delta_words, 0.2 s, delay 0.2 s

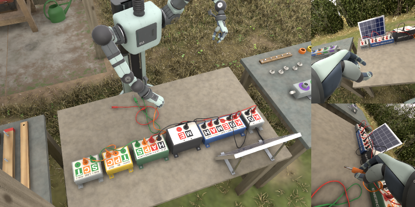R 18 1097 779, 10 99 14, 92 -4 -38, 4, tips 15 27 105, 13 50 106, 6 38 53, -9 36 47. L 376 984 1197, -42 84 -35, -65 0 76, 14, tips 13 -21 104, 13 -58 105, 5 -37 62, -8 -34 56. Base. Camera 1238, 0 81 58, 100 0 0

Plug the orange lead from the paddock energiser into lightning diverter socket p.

R left 67 up 13 near 62 tipnear 15 ccw 8 tipleft 4 close 4t501513496i502487496m500500500r500500500 L right 0 tipaway 0 open 1t500500500i500500500m500500500r500500500 B500500500
